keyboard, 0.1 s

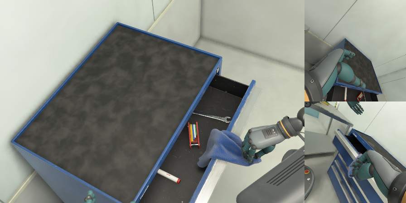R 228 1008 487, -30 95 -13, -94 -31 -12, 0, tips 14 37 124, 22 51 126, 5 51 127, -12 47 122, -28 49 109. L -177 805 289, 30 9 95, 95 -13 -29, 96, tips 15 12 123, 21 -106 124, 4 -106 125, -13 -107 122, -28 -104 102. Camera 1845, -7 81 59, 100 9 0

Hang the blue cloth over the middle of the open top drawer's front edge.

R> thumb -2 -11 9 index 1 10 6 middle 0 8 4 ring -1 6 1 little -2 6 1
